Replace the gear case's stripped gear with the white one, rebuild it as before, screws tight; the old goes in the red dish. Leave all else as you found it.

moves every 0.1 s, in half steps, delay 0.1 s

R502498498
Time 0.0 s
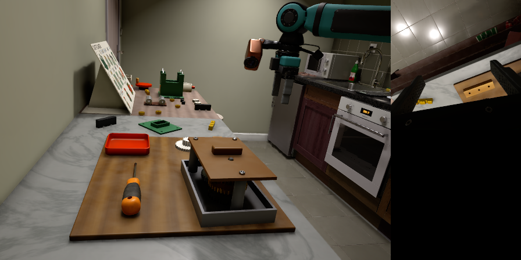C519 R570541462500600500496500400110

R499492488500498500500
R493484475500496500500
R482470450500490500500
R470458425500486500500
R461446400500482500500
R453436382500478502500
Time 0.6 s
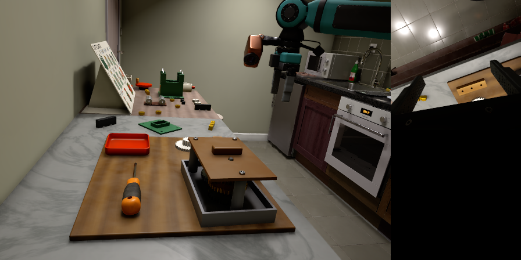C519 R567538455501600500501500400110

R450430373500476500500
R447430371500476500500
R447430371498476500500
R447430371498476500500
R447428369498476500500
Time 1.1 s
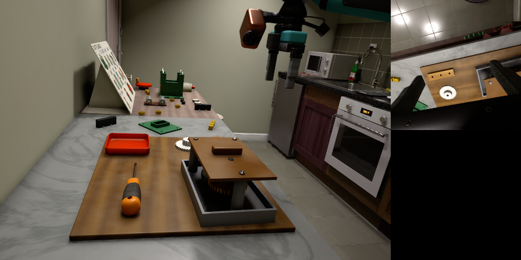C519 R556524430501600501517501402110

R447430369498476500500
R450432373498476500500
R453436382498478502500
R461446402498482502500
R470458425498486500500
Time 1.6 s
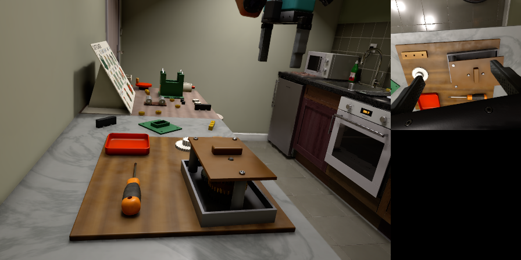C519 R545510403500600500534500406110

R483474454
R491486477500496500500
hold
hold
R502498500
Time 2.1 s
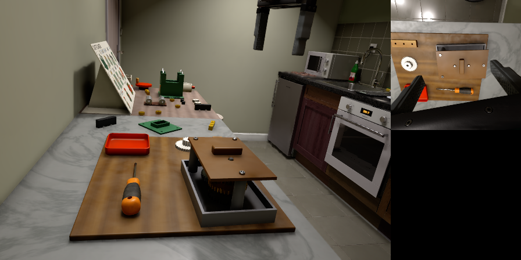C519 R541504393500600500540500408110

hold
R498500498500502500460
R489508495500510500460
R473520489500524500460
R450540481500542500476
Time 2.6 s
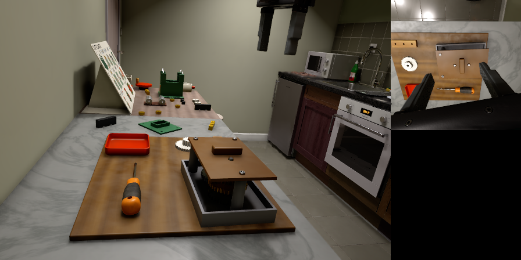C519 R540505392500600500538500407069

R429556474500558500500
R414568467500572500500
R405574464500578500500
R403576462500582502500
R401576463500582502500
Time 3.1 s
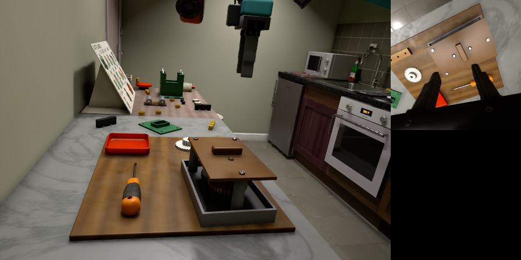C519 R523518387501600500492500400052

R401576463500582504500
R401576463502582504500
R401578463505582506500
R401578463507582505500
R402578465509584505500
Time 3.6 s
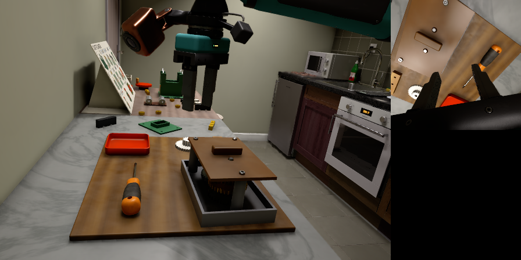C519 R502535379499600502436501423052

R402576465509582507500
R404572468509578507500
R414566469507572505500
R431552477505558506500
R452538483504542504500
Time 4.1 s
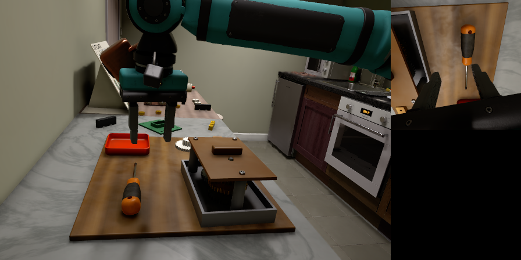C519 R481551372498600509405501470052

R475520491502524502500
hold
hold
hold
hold
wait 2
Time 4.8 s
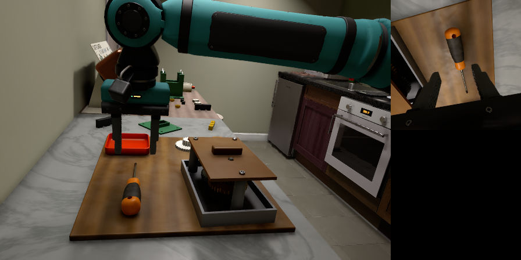C519 R477555370499599510401500484052

R504494502
hold
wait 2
R502500500502500502500
R501512494512500503500
R502526486525500505500
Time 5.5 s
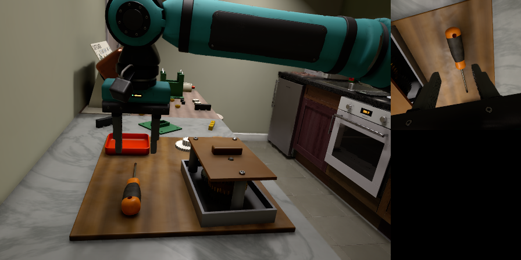C519 R477555370499599510401500484052

R502546478543500507500
R501558470555500508500
R502568468561500509500
R502570468557500510500
R504570477543500507500
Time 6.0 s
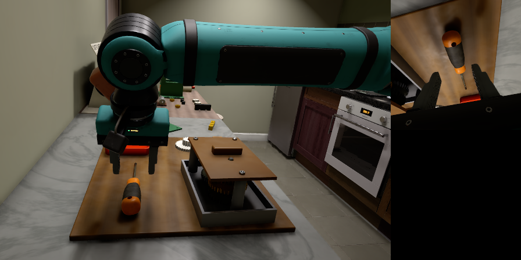C519 R477564366494592539401500485052

R503566488527500505500
R502556496
R502540500
R502522500
R502508502500500500460
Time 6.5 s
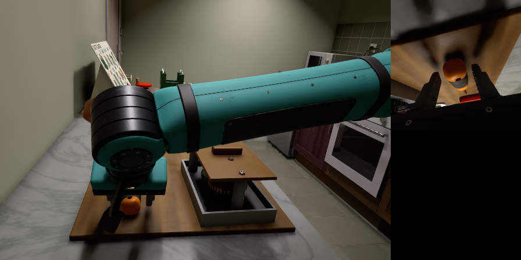C519 R477578362491582557401500485052

R502502502500500500460
R502498502500500500460
R502498502500500500490
R502498502498500500490
R502498502498500500490
hold
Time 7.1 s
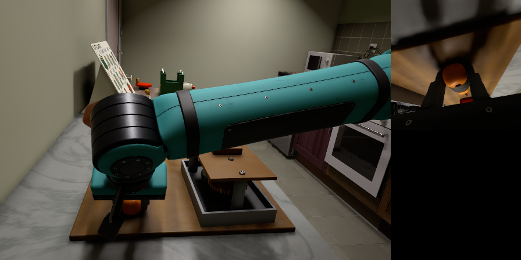C519 R477579362491582557401500485034

R500498502500500500500
hold
hold
R502498502
hold
hold
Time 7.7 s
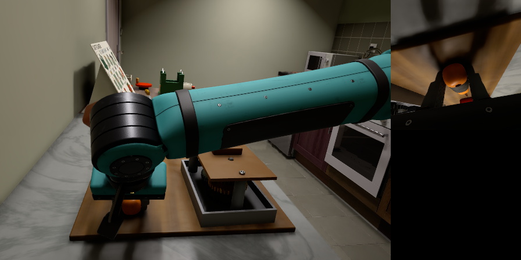C519 R477579362491582557401500485034

R500480504490500499505
R501460508475500497500
R500424516455500493500
R499396526439500491500
R497376543422500488500
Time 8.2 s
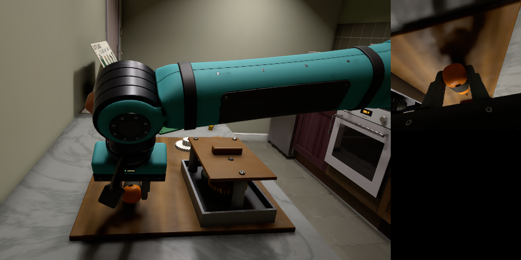C519 R477572364494590543401500485035

R492368559414500487500
R488372578408500488500
R486380594406500488500
R486396608406500486500
R485410620406498486500
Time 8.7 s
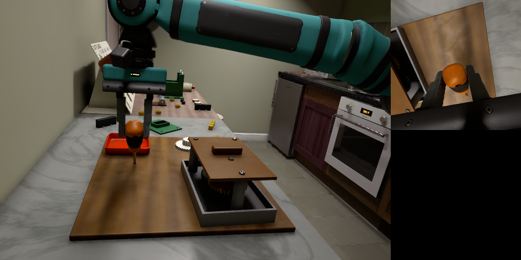C519 R474547377503598481401500485035

R484432627410498488500
R488456608429500492500
R495478567455500495500
hold
hold
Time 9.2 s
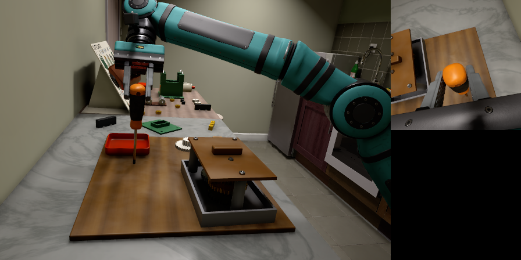C519 R471535399509575434401499485035

hold
hold
R502500500
R499498506498510496500
R494494519489522495500
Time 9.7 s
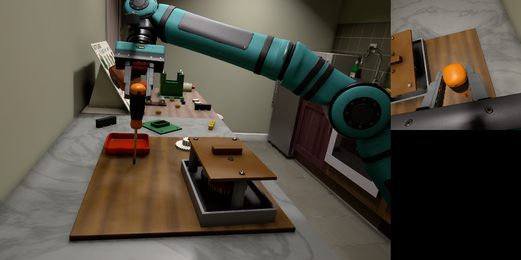C519 R471535399509574434401498485035

R492492533481534494500
R493492545473536495500
R496496541476530499500
R499504526484518500500
R501510510500508500500
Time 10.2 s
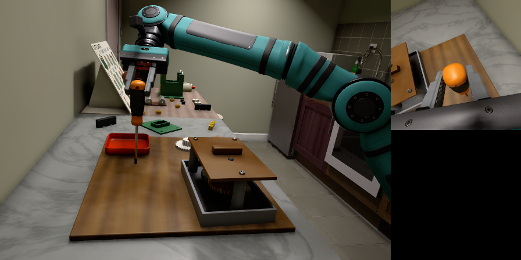C519 R470534406496563423400500506035

R500514502520502498500
R500520500542500495500
R498522500564500493500
R500524500576500494500
R500524502584500493500
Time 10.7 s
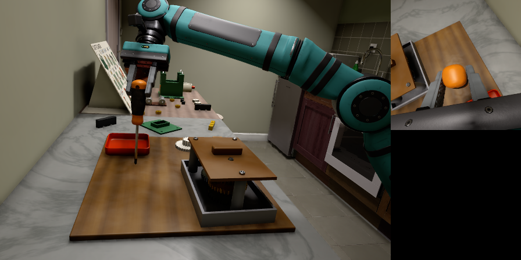C519 R470536407496579439400501508034

R502526504584500493500
R503530506583500491500
R502526504574498492500
R500518502553498492500
R500512500532500494500
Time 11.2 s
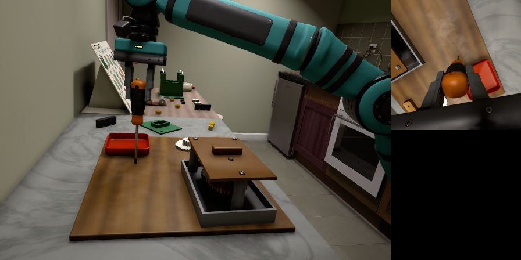C519 R470539409499600490400500508034

R502508502516500496500
hold
hold
hold
hold
R502490500502500498490
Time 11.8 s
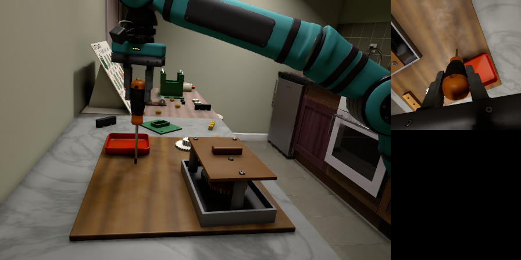C519 R470539409500600500400500507034

R504472498
R520444496502500504500
R539418490501500512500
R563402485502500522500
R578400481505500526500
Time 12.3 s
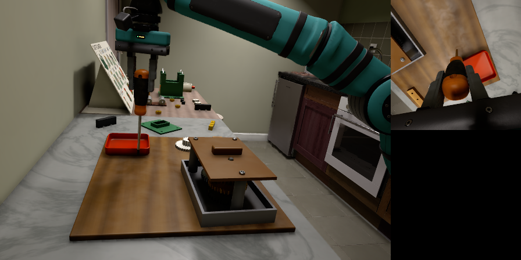C519 R473531408497600501400497507033

R586404480505500528500
R592410478504500522500
R600424475500500502500
R606442472498500482500
R594470474495500470500
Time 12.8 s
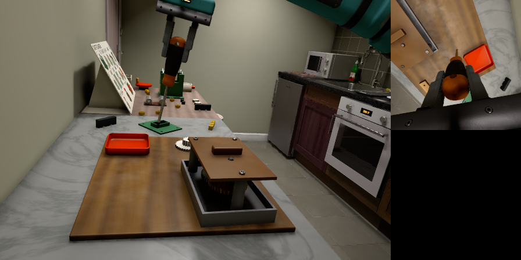C519 R492512404484599503402484507033

R578492477495500470500
R557512484496500478500
R539522490
R523520493
hold
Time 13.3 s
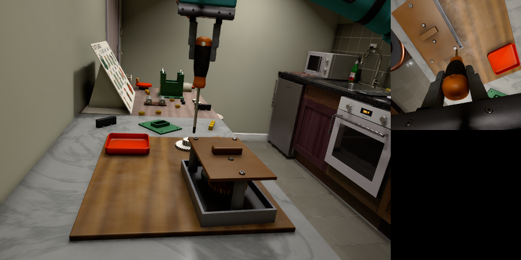C519 R505513400500600500400500508033

hold
hold
hold
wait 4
R500498500498500498500
R498500504496500496500
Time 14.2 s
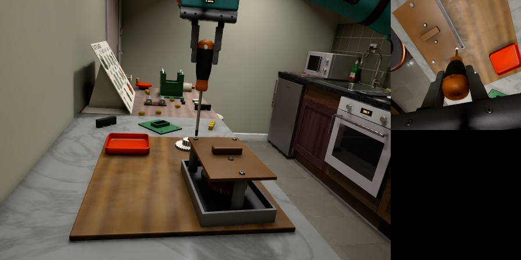C519 R506514400500600500400500507033

R498502504
R500502504
R502506500500494500500
R504510500500482500500
R502510498500444500500
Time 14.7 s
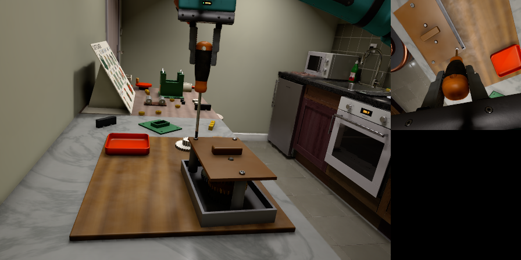C519 R505515401502600498400502507033

R504508500500406500500
R502506500500376498500
R502504500498364498500
R502504500498360498500
R502504500498360498500
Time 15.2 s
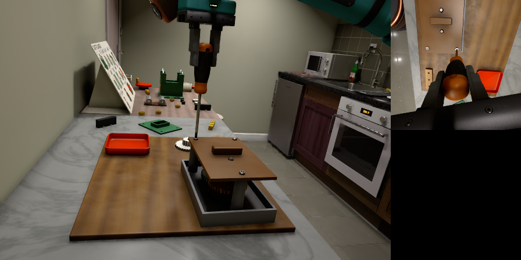C519 R505515401503600499416502445033

R502504500498360498500
R502504500498360498500
R502504500498360498500
R502504500498362500500
R502504500498362498500
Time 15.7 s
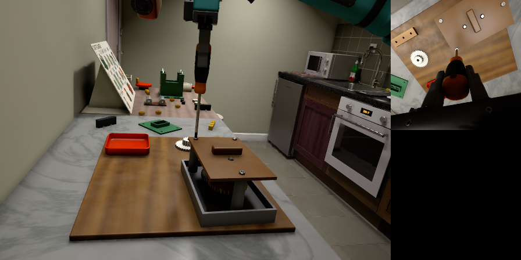C519 R505515401503600502503502400033

R502504500498360498500
R502504500500360498500
R502504498500360498500
R502504498500360498500
R500504500500360498500
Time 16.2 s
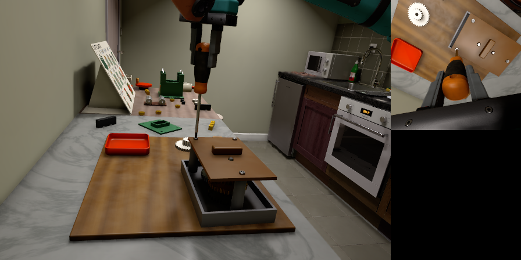C519 R505515401500600503587502450033

R500504500498360498500
R500504500498360498500
R500504498500370498500
R502504498500410498500
R502504498
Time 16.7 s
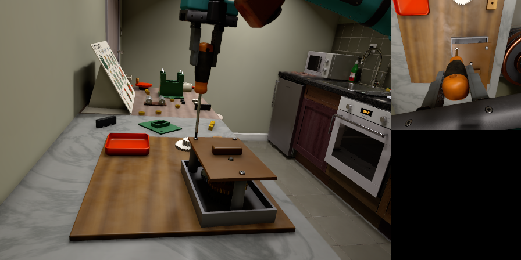C519 R505515401498600501588501547033

hold
hold
hold
R502494498
R502484498500506500500
R502482498500544500500
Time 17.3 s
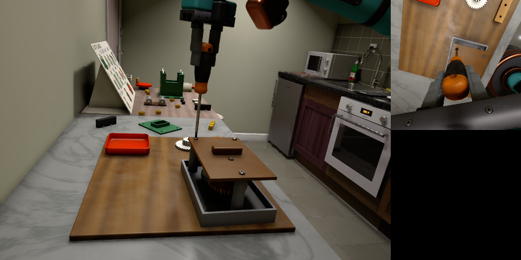C519 R505515401498600501577501564033

R504484498500588500500
R502494500500620500500
R502498500500632500500
R502498500500634502500
R504496500502636502500
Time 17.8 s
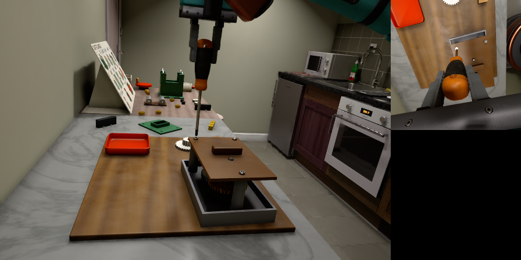C519 R505513401500600502600500510033

R504496500502636502500
R502498498500636500500
R502498498500636502500
R502498500500636502500
R504496500502636502500
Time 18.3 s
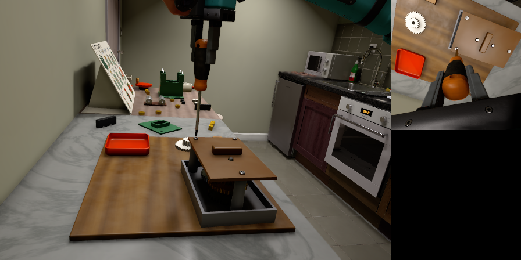C519 R505514401502600502562501422033

R504496500502636500500
R502498498502636500500
R502498498502636500500
R502498498502636502500
R502498500502636502500
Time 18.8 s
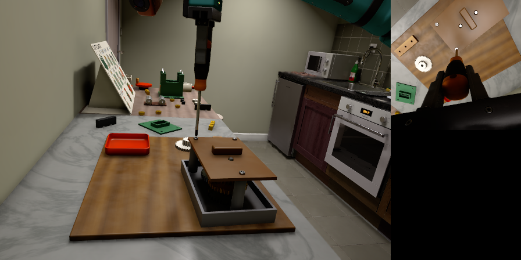C519 R505514401503600501467502406033

R502498500502636500500
R502498500500638500500
R502498498500638500500
R504496498502636500500
R504496498502636500500
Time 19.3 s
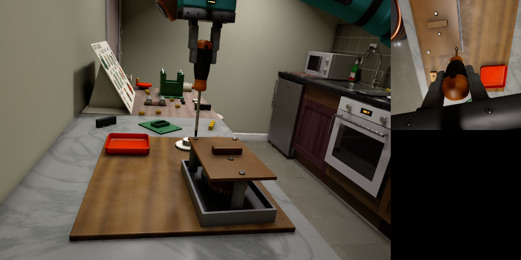C519 R505514401502600498403502477033

R502496500502636500500
R502498500502636500500
R502496500500634500500
R502498498500600500500
R502496498500558500500
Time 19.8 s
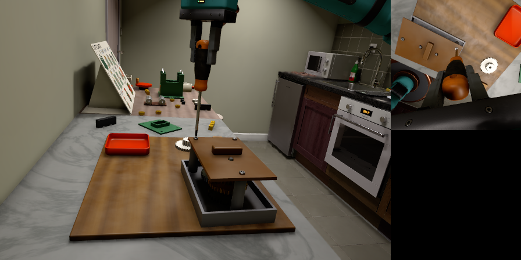C519 R505514401500600498428501570033

hold
hold
hold
hold
R506498499
R506498501
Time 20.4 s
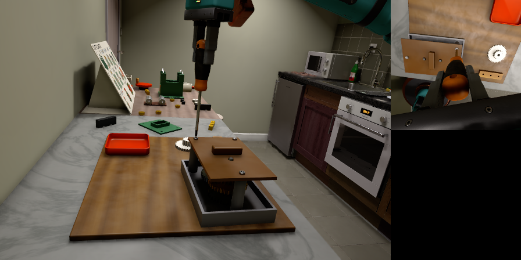C519 R505514401500600498448501585033

R506500501500502500500
R504502500500500500500
R502506500500496500500
R502508500500482500500
R504506500500444500500
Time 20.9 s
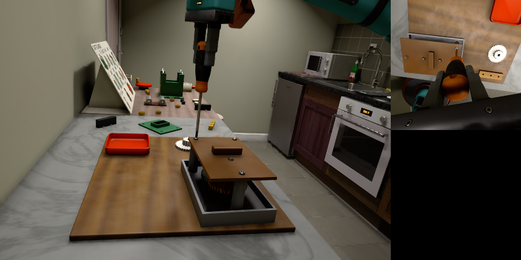C519 R505515401499600498447501585033

R504504500500404498500
R504502500500374498500
R504502498500362498500
R504502498500358498500
R504502498500358498500
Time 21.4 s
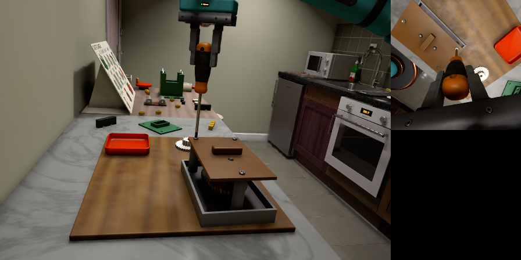C519 R506515401501600498403501526033

R504502500500358498500
R504502500500358498500
R504502500500356498500
R504502500500356498500
R504502500500358496500
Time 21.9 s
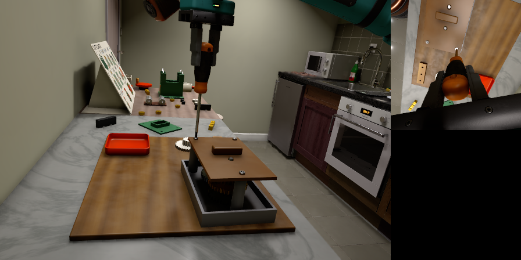C519 R506515401502600500429501429033

R504502500500358496500
R504502500500358498500
R502502502500358498500
R502502502500358498500
R502502500500358496500
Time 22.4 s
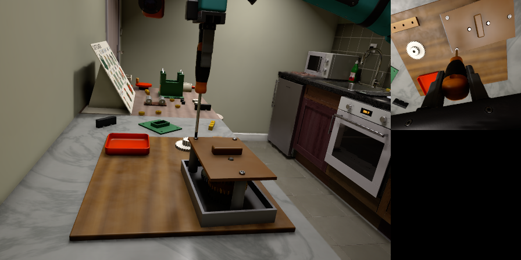C519 R506515401501600502525502403033

R502502500500358496500
R502502500500356498500
R502502500500356498500
R502502500500358496500
R502502498500358496500
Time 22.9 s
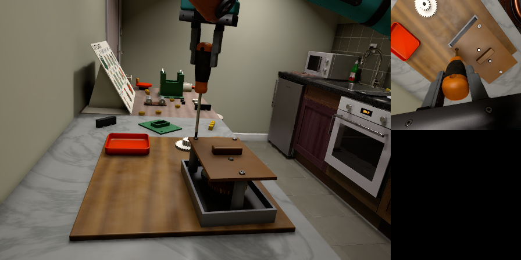C519 R506515401499600502596502473033

R502502498500358496500
R504500498500362498500
R504492500500400498500
R504484500500450498500
R504482498502520498500
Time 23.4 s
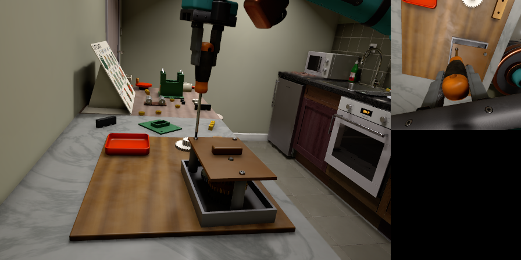C519 R505515401498600501580501561033

R502486498502578498500
R502494498502618500500
R502498500500632500500
R502496500500636502500
R504496500500636502500
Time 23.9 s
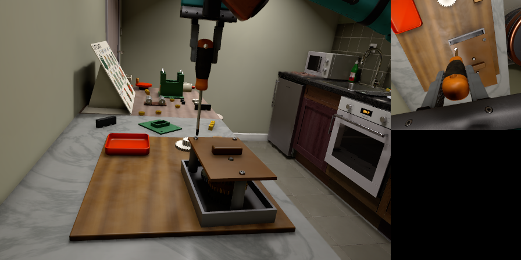C519 R506513401500600502600500502033

R502496498502636502500
R504498498502636502500
R502498498502636502500
R504496500500636502500
R504496500500636502500
